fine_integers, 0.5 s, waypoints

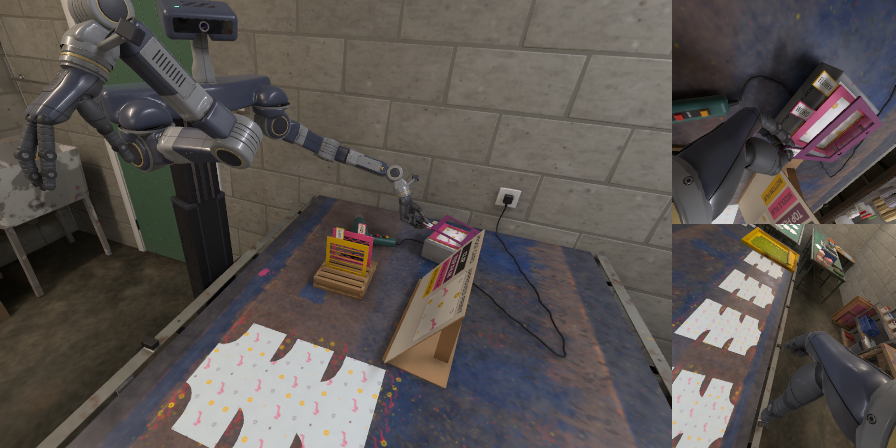R 388 -440 589, 14 6 -99, 12 -99 -5, 96, tips 15 -12 123, 21 106 124, 4 106 125, -13 107 122, -28 104 102. L 583 543 136, 95 -24 -20, 18 -10 98, 0, tips 15 -39 123, 24 -52 125, 5 -51 125, -10 -43 56, -22 -42 51. Base. Camera 971 -594 790, -51 69 -51, 79 61 5
38826,-43982,58901,-30745,-1833,-2150,9600,1494,-1209,12305,2111,10566,12424,395,10633,12532,-1255,10670,12162,-2815,10437,10222,58328,54335,13624,15120,11150,9756,0,1541,-3920,12326,2419,-5219,12523,528,-5092,12456,-997,-4260,5611,-2185,-4183,5099,0,0,0

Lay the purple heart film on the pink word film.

38833,-43993,58895,-30746,-1833,-2149,9600,1492,-1200,12307,2113,10562,12425,393,10631,12533,-1256,10666,12164,-2815,10434,10224,58294,54336,11148,14766,10835,10012,13,2124,-7701,10077,1843,-3289,11519,419,-3313,11286,-1046,-4209,5652,-2148,-4189,5114,-1,-6,-3
